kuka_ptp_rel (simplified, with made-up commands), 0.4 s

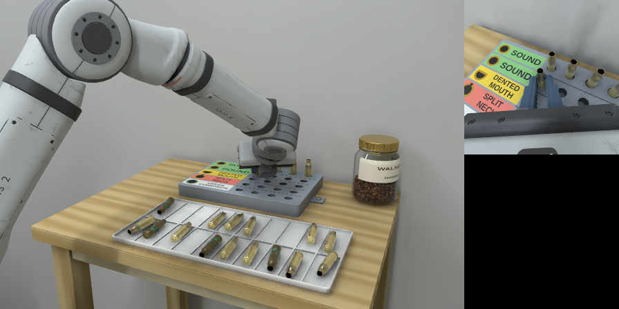R joints -12 30 92 70 47 -104, 675 293 46, 29 77 -58, 94 -35 0, 12. Torso joints 404. Camera 208 -501 355, 43 86 -29, 89 -45 0

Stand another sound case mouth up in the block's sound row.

GRIP(27.3)
